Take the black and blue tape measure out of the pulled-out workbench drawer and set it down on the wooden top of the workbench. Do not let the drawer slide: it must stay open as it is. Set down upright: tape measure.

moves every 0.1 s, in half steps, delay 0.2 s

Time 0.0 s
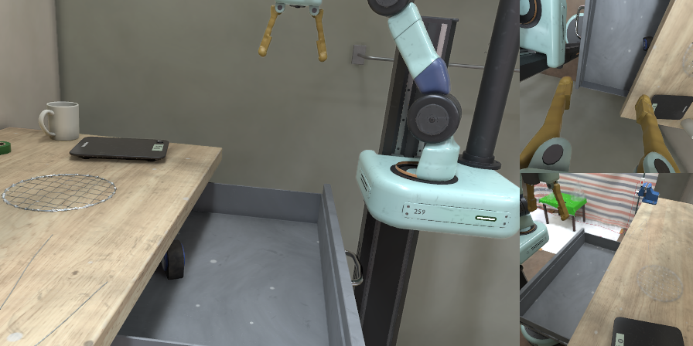C518 R517512474500600500400500508100e555481455

hold
R499506498500502500500
R499516496501506502500
R498532491500512506500
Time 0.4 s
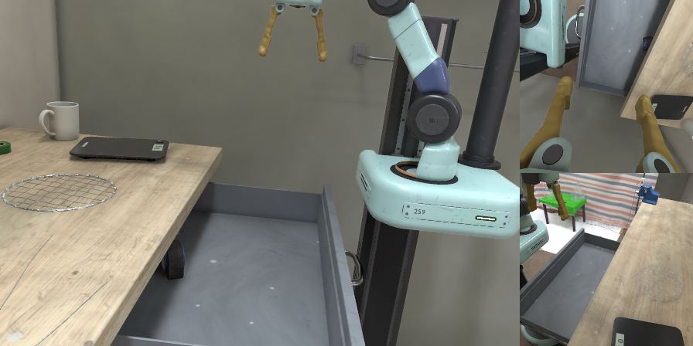C518 R516513473500600500400500508100e555481455

R498552485496518507500
R495566480493522509500
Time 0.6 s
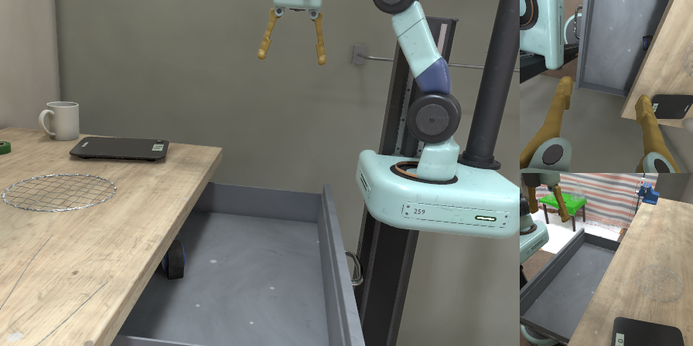C518 R516516473498600500401498512100e559479453

R495572480493524510500
R495574480492524512500
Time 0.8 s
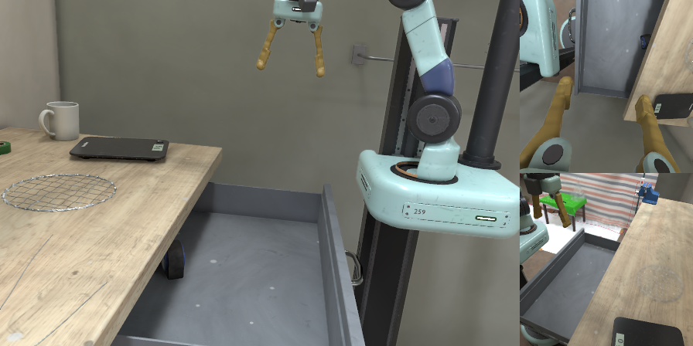C518 R516521471496600499402497518100e561478452

R495576480492524512500
R493576479493526510500
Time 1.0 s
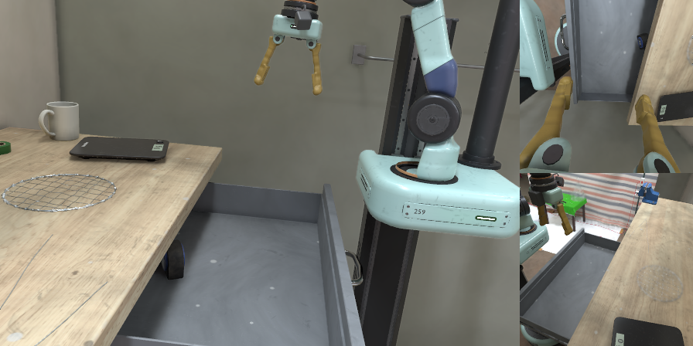C518 R515531469491600496405492529100e567476449

R492574479493526510500
R489572480495526511500
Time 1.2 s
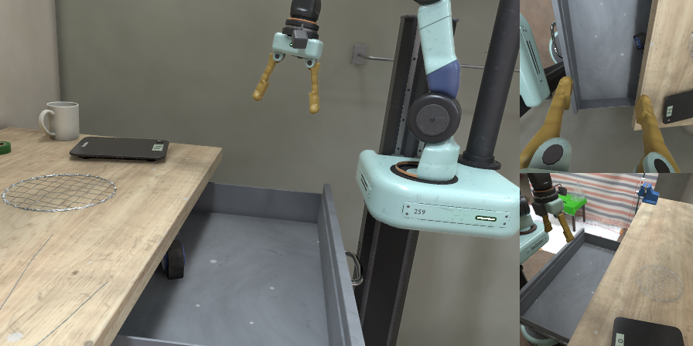C518 R515537467487599495407490535100e568476448

R487572482499526512500
R484572485501528513500
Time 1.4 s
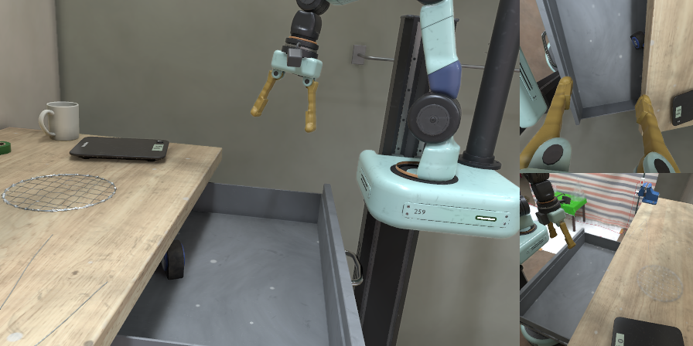C518 R514545465483598494411488545100e569476448

R481570486501528513500
R479568488502528513500
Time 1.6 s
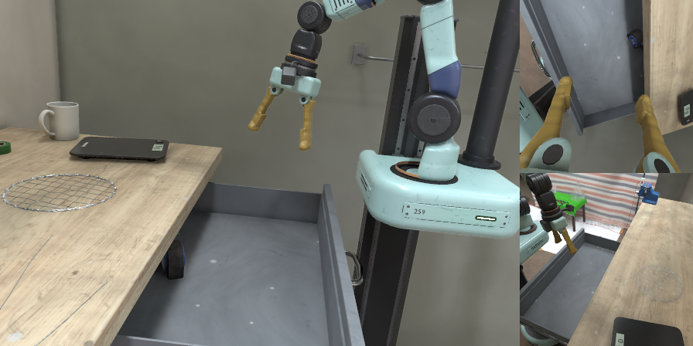C518 R512555463478597496418483555100e568476448

R474568488507530512500
R472564490507528512500
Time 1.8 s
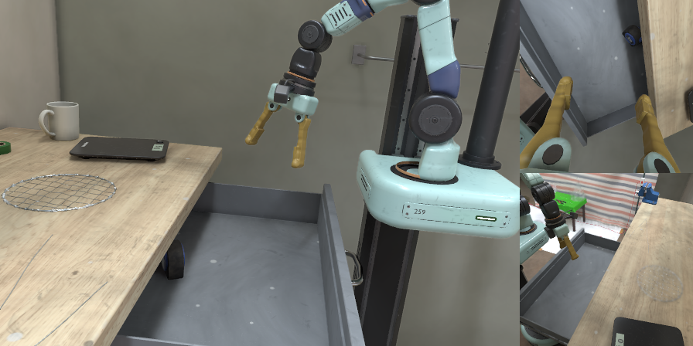C518 R510562461473596499425479563100e565476448

R471560492506524514500
R467558493501522519500
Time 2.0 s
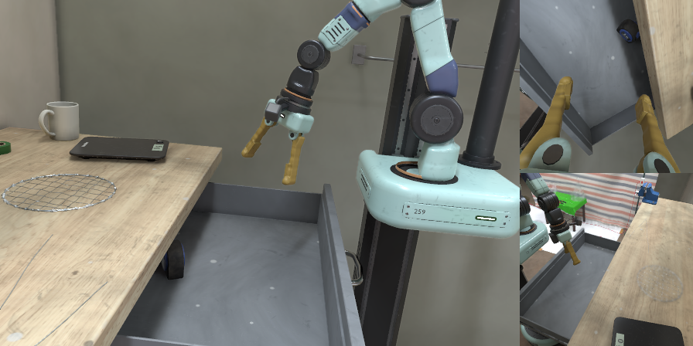C518 R507569460469595505433475570100e561478448

R462558489493516525500
R457560490483512529500
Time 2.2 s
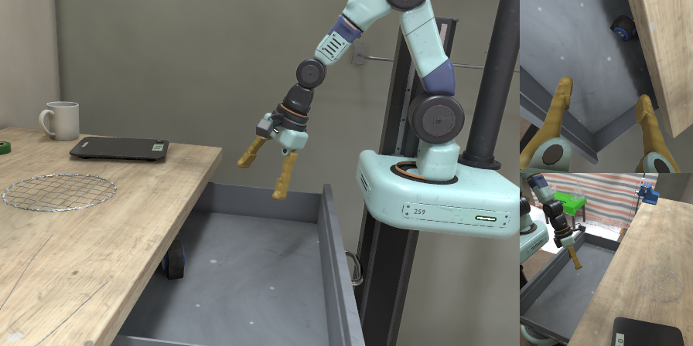C518 R504575460464593509441470575100e555480448

R455562489476508526500
R454562485467506522500
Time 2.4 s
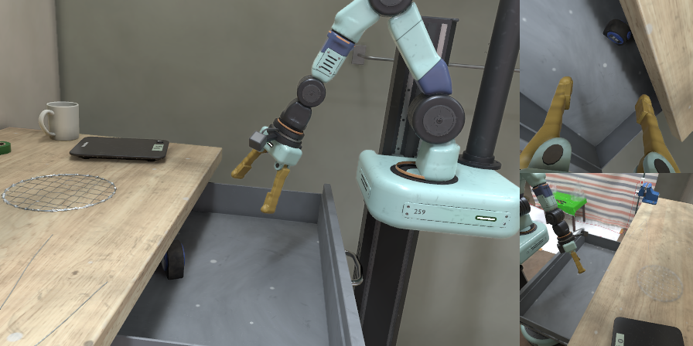C518 R499581459456589507448468579100e549484450

R451560488463504521500
R448556491463504521500
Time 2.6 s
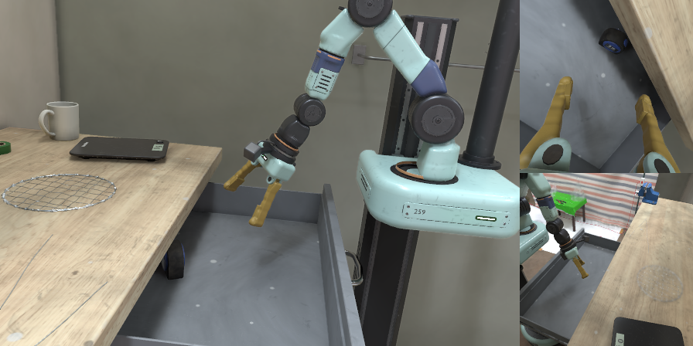C518 R495588457449586498452474584100e542490454

R450554494467504522500
R455546496471504521500
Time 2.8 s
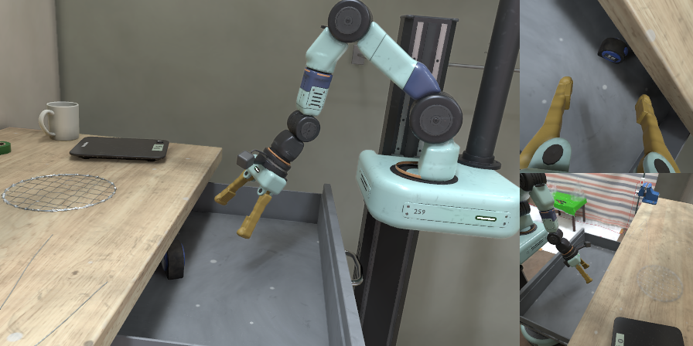C518 R489594456443581487455482588100e537497459

R467532499477502516500
R479518500484500512500
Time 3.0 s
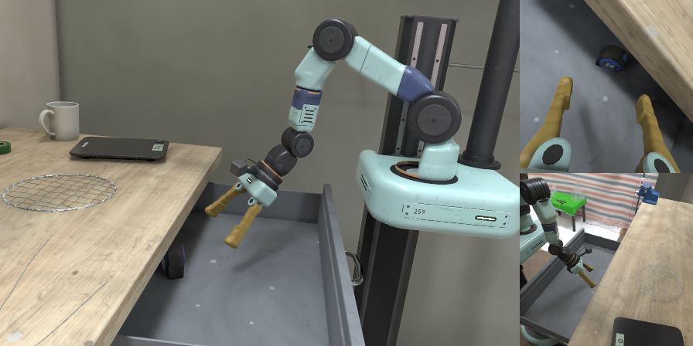C518 R486598455438576481457487589100e534502461

R491508502
hold
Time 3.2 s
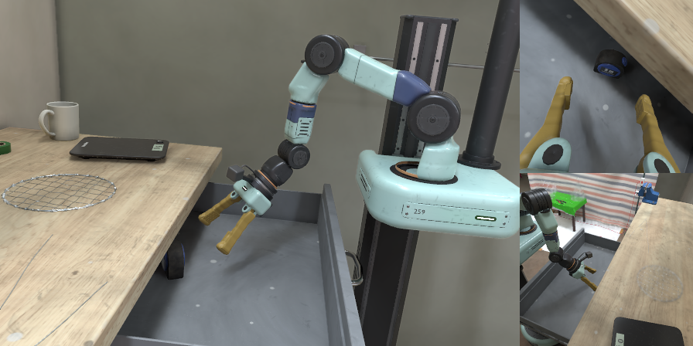C518 R482601455433570475458493591100e532510465

hold
R492506498498500501500
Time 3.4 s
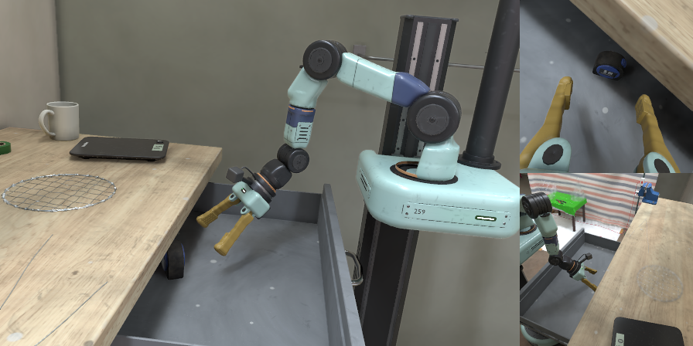C518 R482602455433569474458493591100e532511466

R483512495495500503500
R466520488492502506500
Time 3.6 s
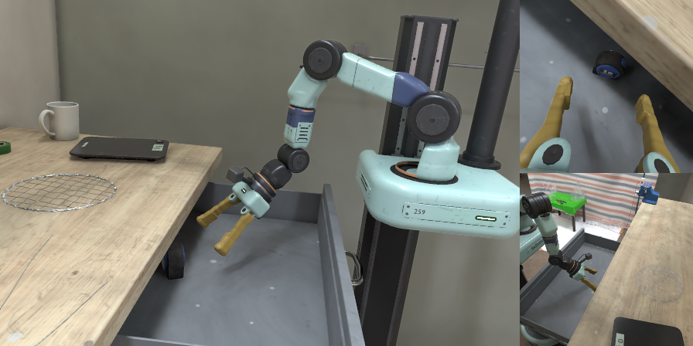C518 R482602455432569474458493591100e532512466

R453526482489502509500
R446530478487502511500
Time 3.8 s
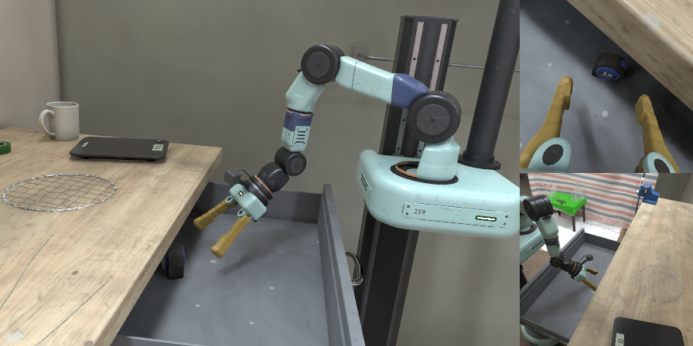C518 R478604454431567472459495591100e530515465

R445532480488502511500
R455528483491502508500
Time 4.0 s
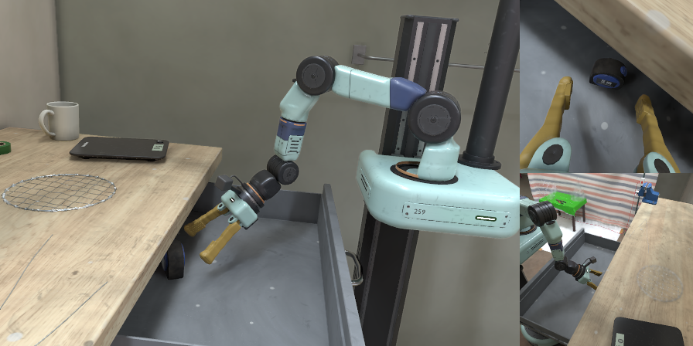C518 R473607452429563470459498591100e528521464

R466522486495502505460
R476516489499502502460
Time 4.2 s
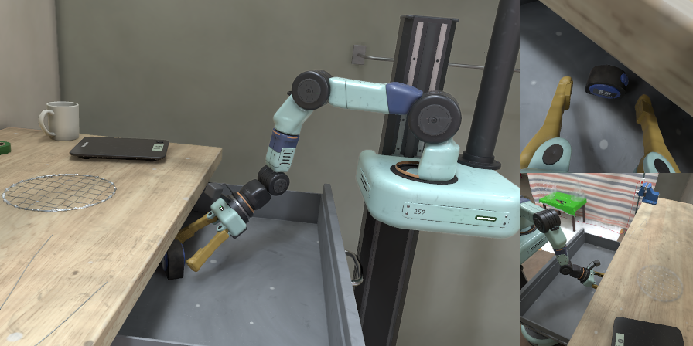C518 R468611450426560468460500592100e527527463

R481512493500500500460
R489506495500500500460
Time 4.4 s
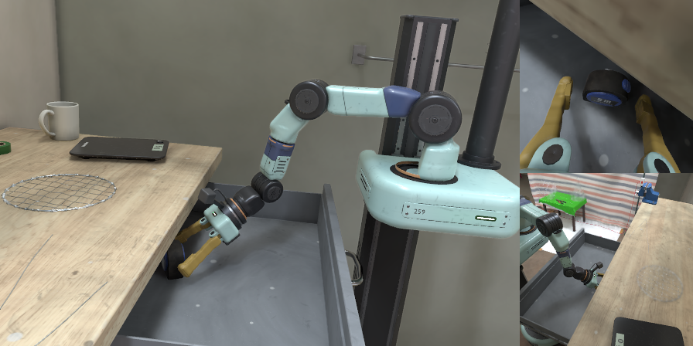C518 R465612449426559468461500592098e527530462

R497502497500500500460
R500500500502500501490
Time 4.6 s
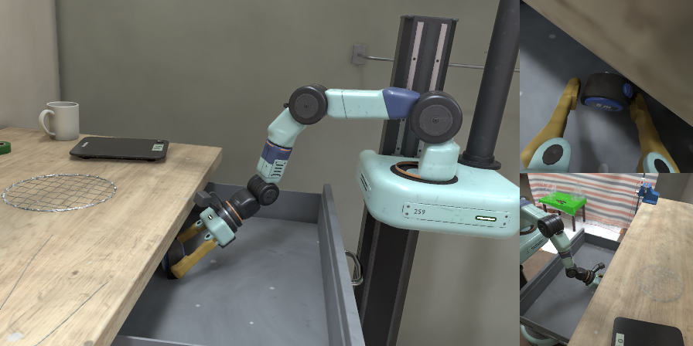C518 R463613448426559468460501592067e526532461

R500500500500500500490
R500500500500500500490
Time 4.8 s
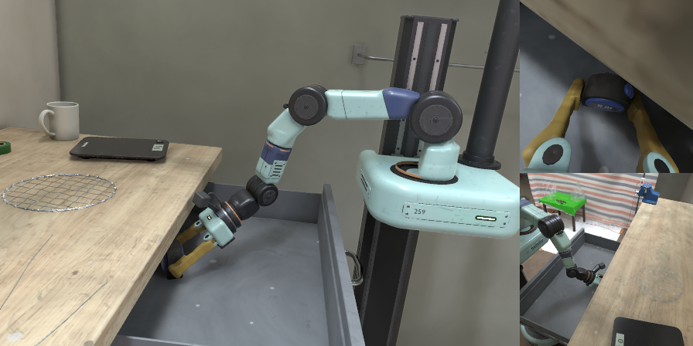C518 R464613448426559468460500592067e526531461

hold
hold
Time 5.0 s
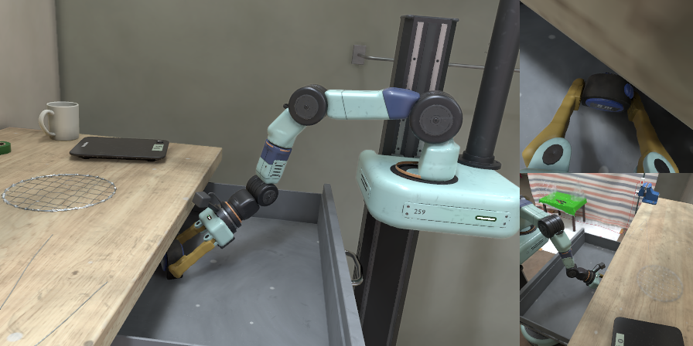C518 R464613448426559468460500592067e526531461

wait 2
R508498500
R519494499
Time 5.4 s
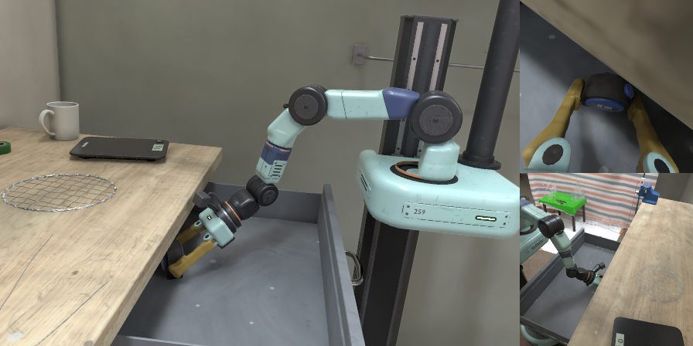C518 R464613448426559468460500592067e526531461

R536486498
R551478496501498498500
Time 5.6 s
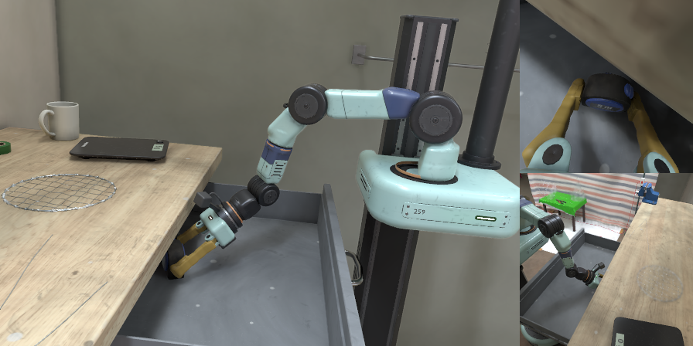C518 R465613448426559468460500592067e526530461

R562470495499498498500
R567460492499498498500
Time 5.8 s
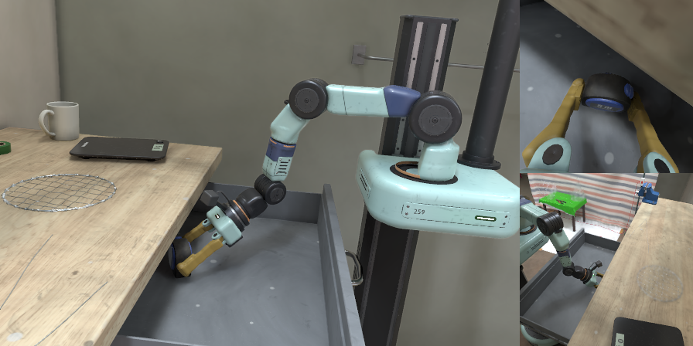C518 R471611448426559468460500592067e527526462

R561444490499496498500
R551428490499496498500
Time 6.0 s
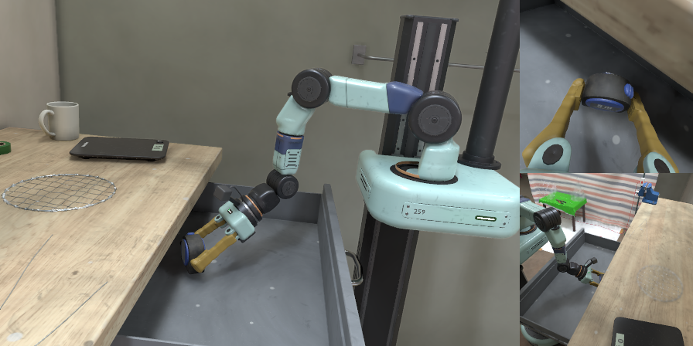C518 R476608447427560468460501592067e527524463

R534412491
R517400490498498501500
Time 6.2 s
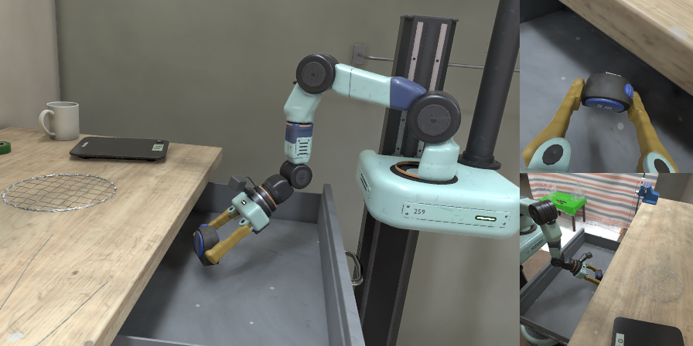C518 R483599446428561467459501591067e530513464

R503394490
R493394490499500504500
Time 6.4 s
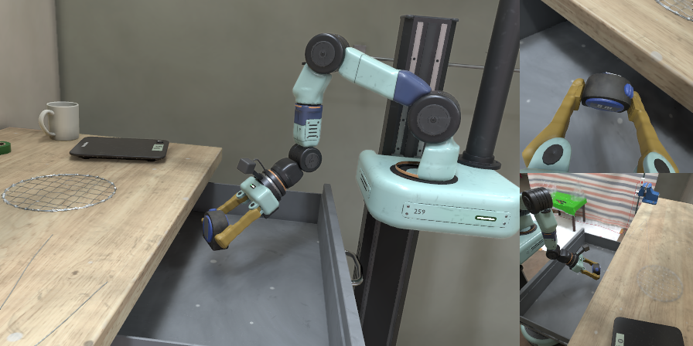C518 R485589445428561466459501591067e534503462

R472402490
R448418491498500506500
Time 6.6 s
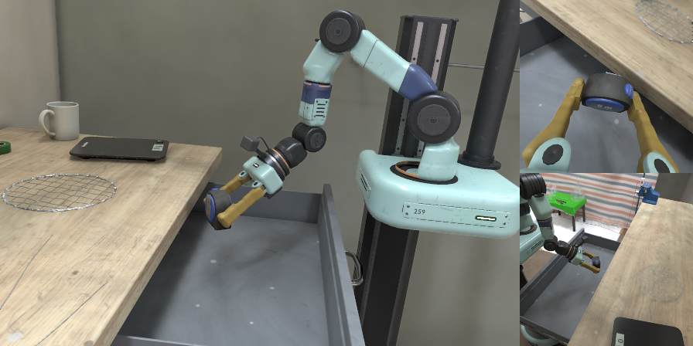C518 R485578444428560466459501591067e540494459

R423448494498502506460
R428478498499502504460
